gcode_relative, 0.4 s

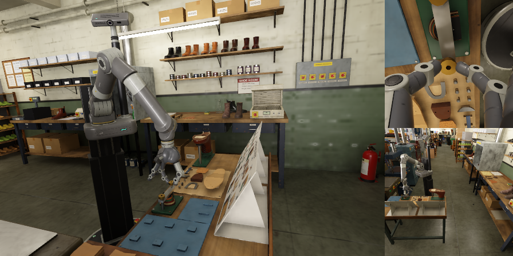R 556 212 904, 0 0 -100, -87 -50 0, 22, tips 0 -24 175, 30 113 167, 0 21 178, -30 117 163. Base. Camera 1471 -145 1367, -86 46 -21, 49 87 -7

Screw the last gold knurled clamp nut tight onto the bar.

G91 G1 X-0.6 Y-1.6 Z-8.9 A0.0 B0.0 C0.3 S7.5
